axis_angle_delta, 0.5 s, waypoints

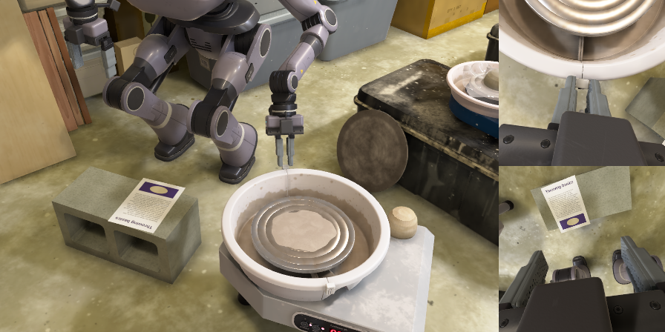R 468 45 646, 0 0 -100, 0 -100 0, 94. L 293 493 397, 39 25 -88, 54 -84 0, 16. Camera 1287 916 1216, -70 -37 -61, -47 88 0

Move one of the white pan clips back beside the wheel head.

right position: 0.0 0.0 0.0
left position: -3.2 6.6 0.0; rotation: 0.00 0.02 -1.00 20.3; gripper: 0.0
